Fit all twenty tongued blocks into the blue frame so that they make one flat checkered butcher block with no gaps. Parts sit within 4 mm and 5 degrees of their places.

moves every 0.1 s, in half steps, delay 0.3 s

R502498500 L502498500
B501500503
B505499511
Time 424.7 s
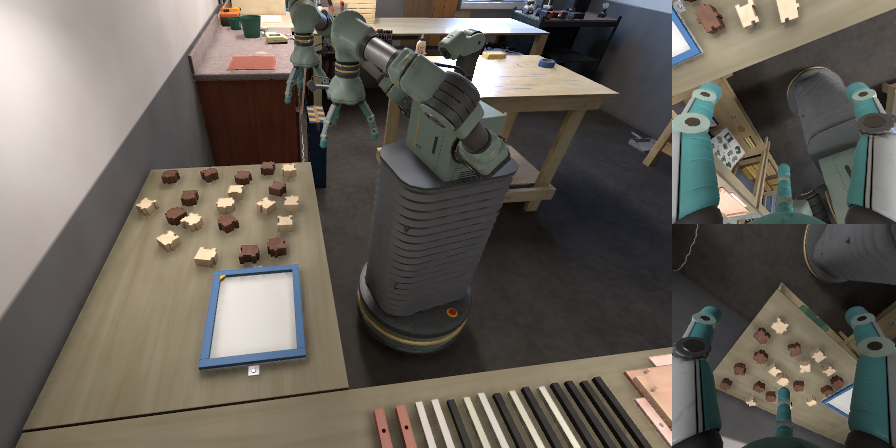C540 R477604544500600500533500405142t500418647i571541647m429541647e507571603 L509603469500600500467500595142t500582647i571459647m429459647e561564426

B511498523
B517498536
R498500496 B522498547
B527497556
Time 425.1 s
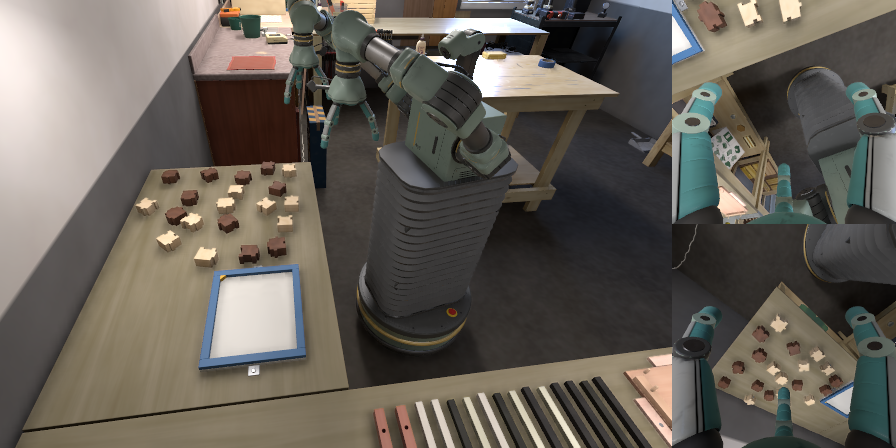C540 R477604543500600500534500406142t500418647i571541647m429541647e505572602 L509603468500600500466500594142t500582647i571459647m429459647e561564426

L504498496 B530497564
B533497571
B535497576
B537497579
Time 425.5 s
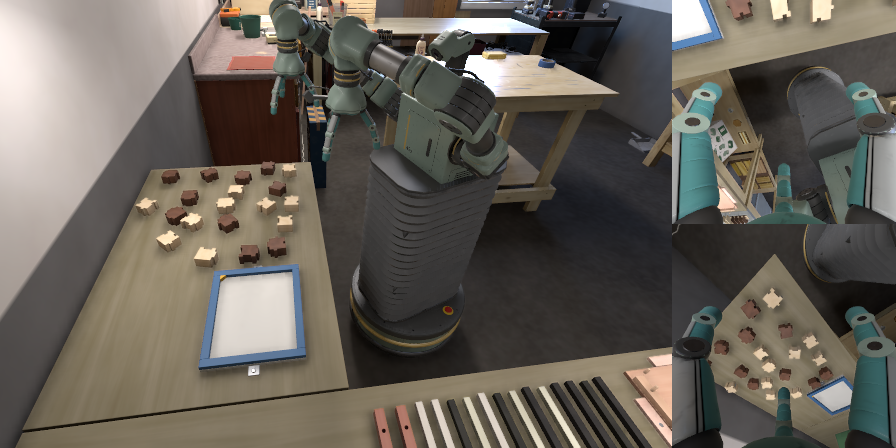C540 R467605524500600500545500411142t500418647i571541647m429541647e488572586 L508604454500600500454500589142t500582647i571459647m429459647e566564419

B538498581
B538497580
B536497578
B534497574
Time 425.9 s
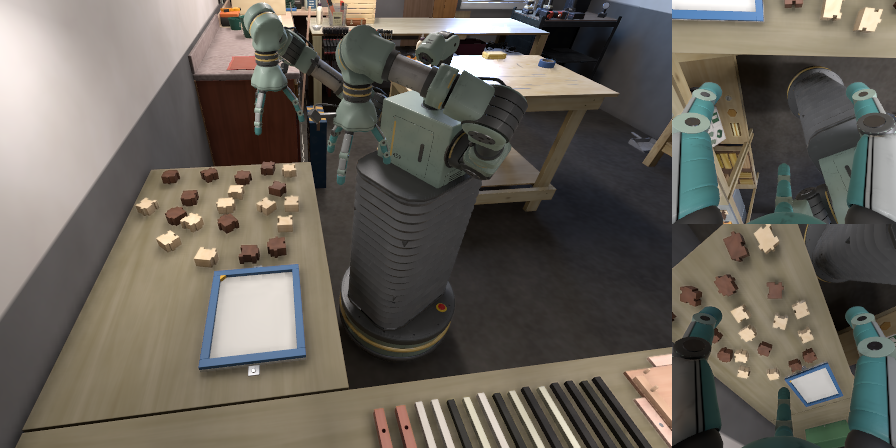C540 R456604486500600500566500425142t500418647i571541647m429541647e464571556 L514603428500600500434500575142t500582647i571459647m429459647e577564409

B532498568
B528497560
B524497551
B519498541
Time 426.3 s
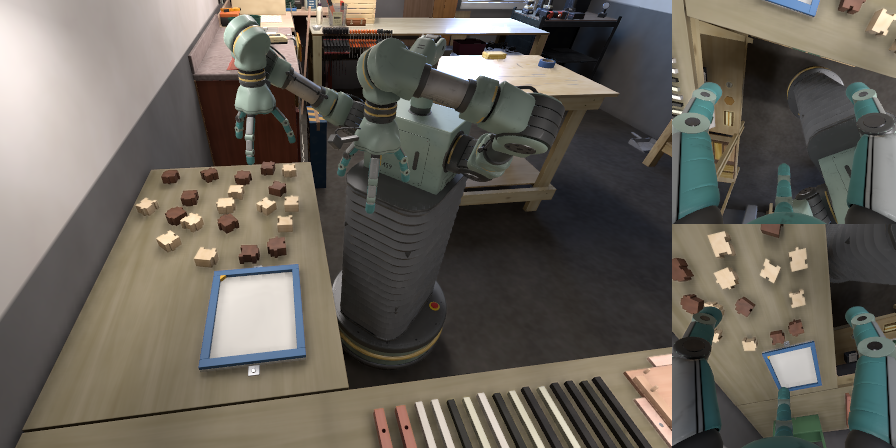C540 R455605449500600500581500441142t500418647i571541647m429541647e447571518 L524604405500600500419500559142t500582647i571459647m429459647e590564401

B514499529
B508499518
hold
hold
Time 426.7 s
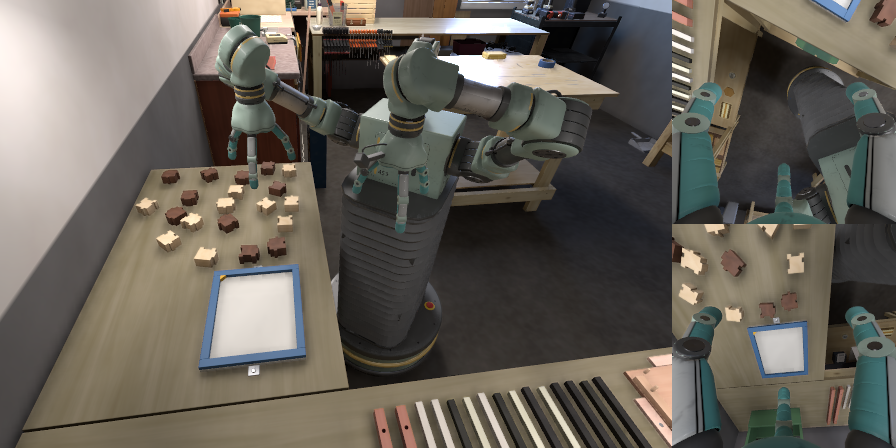C540 R458605428500600500588500452142t500418647i571541647m429541647e440571492 L532604394500600500412500548142t500582647i571459647m429459647e600564398

hold
hold
hold
hold
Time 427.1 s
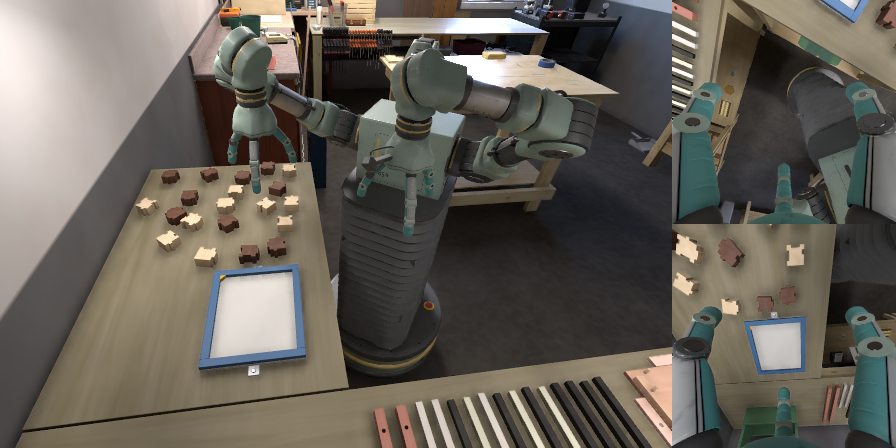C540 R460604424500600500589500455142t500418647i571541647m429541647e439571486 L535603392500600500411500545142t500582647i571459647m429459647e602564397

hold
hold
R502498504t500502500i499499500m501499500
R502500504t500510500i492495500m508495500 L504498502
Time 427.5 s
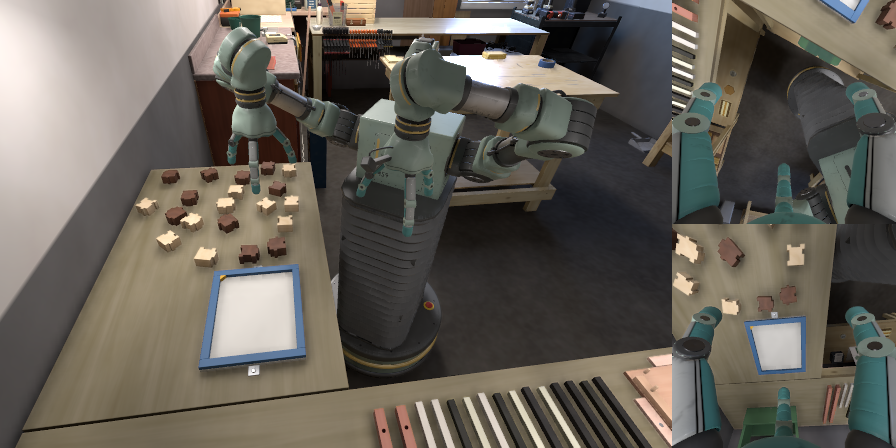C540 R460605423500600500589500455142t500418647i571541647m429541647e440571486 L535604391500600500411500545142t500582647i571459647m429459647e602564397

R500508504t500512500i490494500m510494500 L506498500
R496516506t500510500i491495500m509495500 L508498501
R491530509500498500500t500507499i491495499m509495499 L514498503
R487542515t500506500i491495500m509495500 L520498503
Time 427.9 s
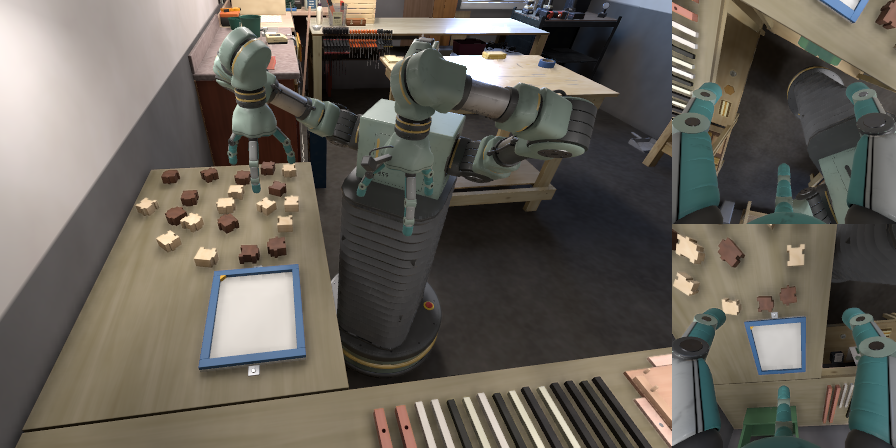C540 R460605424500600500589500455135t500425647i565538647m435538647e439572486 L535603391500600500411500545142t500582647i571459647m429459647e602564397

R478560523500496500500t500505500i491495500m509495500 L528498504
R472576530500496500500t500506500i490494500m510494500 L534498504
R461590539500492500500t500507500i490494500m510494500 L542498505
R455602547500492500500t500508500i490494500m510494500 L548498505
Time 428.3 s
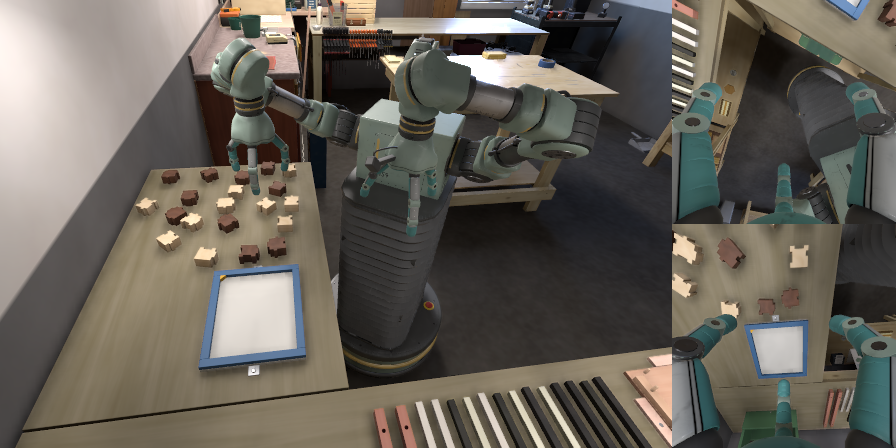C540 R458609425500600500590500456113t500434647i555532647m445532647e437575487 L536604391500600500411500545142t500582647i571459647m429459647e604564397

R442608556500490500500t500508500i490494500m510494500 L556498506
R436612564500490500500t500508500i490495500m510495500 L562498506
R425608573500488500500t500508500i496498500m504498500 L566498506
R416602581500486500500t500509500i496498500m504498500 L570498505
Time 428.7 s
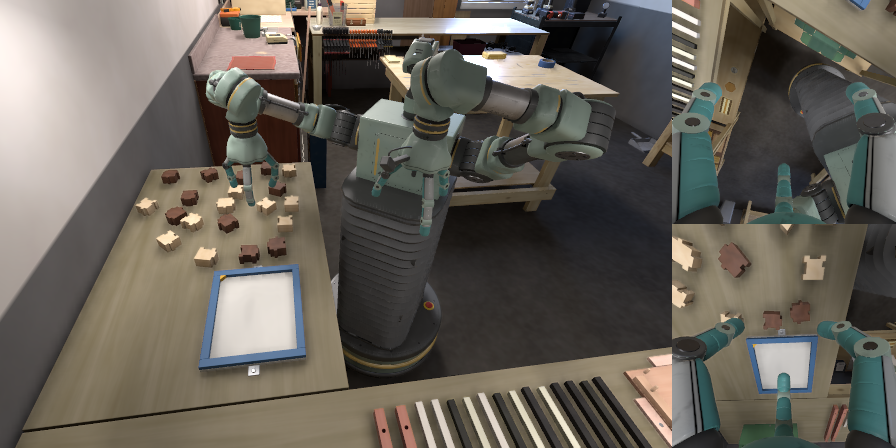C540 R451626432500600500592500460087t500444647i542524647m458524647e428586494 L544604392500600500411500545142t500582647i571459647m429459647e610565397

R408588588500484500500t500507500i499499500m501499500 L570498505
R399576593500484500500t500507499i487493497m513493497 L572498505
R393558599500482502500t500503500i499499500m501499500 L572498507
R387544605500482502500t500506499i494497499m506497499 L572498505
